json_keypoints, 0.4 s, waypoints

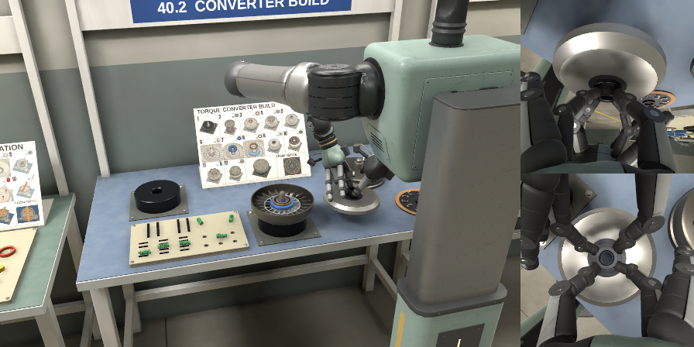R 380 13 87, 34 34 -87, 74 -67 2, 18, tips 0 -19 145, 23 95 135, 0 17 147, -23 95 136. L 405 38 89, -35 -33 -87, 74 -67 -4, 19, tips 0 19 145, 23 -95 136, 0 -18 147, -23 -95 135. Base. Camera -803 591 827, 86 -19 -47, -22 -97 -2
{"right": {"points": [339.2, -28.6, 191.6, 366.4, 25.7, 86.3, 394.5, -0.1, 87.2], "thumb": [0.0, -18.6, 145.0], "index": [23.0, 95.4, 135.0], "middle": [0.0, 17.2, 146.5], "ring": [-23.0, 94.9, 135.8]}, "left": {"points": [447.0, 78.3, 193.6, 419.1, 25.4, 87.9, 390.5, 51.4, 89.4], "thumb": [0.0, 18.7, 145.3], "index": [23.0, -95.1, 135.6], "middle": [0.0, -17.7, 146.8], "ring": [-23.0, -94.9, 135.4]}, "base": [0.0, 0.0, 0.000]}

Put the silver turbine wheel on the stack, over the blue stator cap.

{"right": {"points": [344.0, -3.9, 261.7, 378.2, 46.2, 157.5, 395.1, 30.7, 158.1], "thumb": [0.0, -4.5, 140.0], "index": [23.0, 92.4, 137.0], "middle": [0.0, -3.7, 138.5], "ring": [-23.0, 93.6, 136.3]}, "left": {"points": [441.9, 92.7, 262.0, 406.9, 43.7, 157.5, 389.5, 59.8, 158.4], "thumb": [0.0, 3.5, 139.2], "index": [23.0, -96.1, 134.6], "middle": [0.0, 4.4, 137.7], "ring": [-23.0, -91.6, 137.9]}, "base": [0.0, -0.1, 0.000]}
